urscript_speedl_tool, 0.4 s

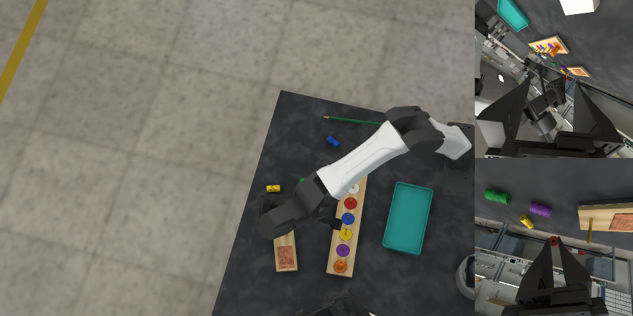R -16 1747 662, -52 78 35, -11 35 -93, 15. L 114 1682 416, -1 50 86, -85 45 -28, 75. Camera 1801, -6 91 42, 100 7 0

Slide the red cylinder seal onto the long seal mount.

speedl(in_tool([0.039, -0.025, -0.050, -0.01, 0.13, -0.72]), a=5) # right
rq_move(239) # right
speedl(in_tool([0.000, 0.000, 0.000, 0.00, 0.00, 0.00]), a=5) # left
rq_move(0) # left
